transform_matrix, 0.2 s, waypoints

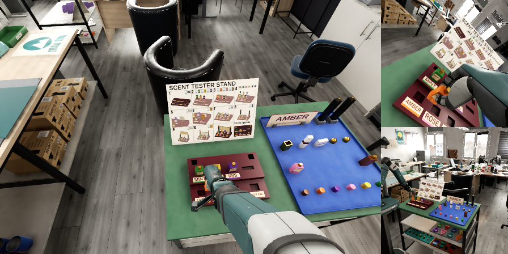R 26 482 113, 0 2 -100, -4 100 2, 17, tips 14 31 124, 21 63 125, 4 63 125. Base. Head 87 53. Camera -56 248 776, 3 60 -80, 100 -5 0
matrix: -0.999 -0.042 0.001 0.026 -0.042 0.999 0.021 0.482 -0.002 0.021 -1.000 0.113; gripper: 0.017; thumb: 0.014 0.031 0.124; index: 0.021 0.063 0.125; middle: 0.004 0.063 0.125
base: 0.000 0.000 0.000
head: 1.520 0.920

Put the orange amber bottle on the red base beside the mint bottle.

matrix: -0.998 -0.067 -0.012 0.006 -0.068 0.997 0.038 0.475 0.010 0.039 -0.999 0.104; gripper: 0.002; thumb: 0.015 0.046 0.120; index: 0.020 0.053 0.122; middle: 0.004 0.058 0.123
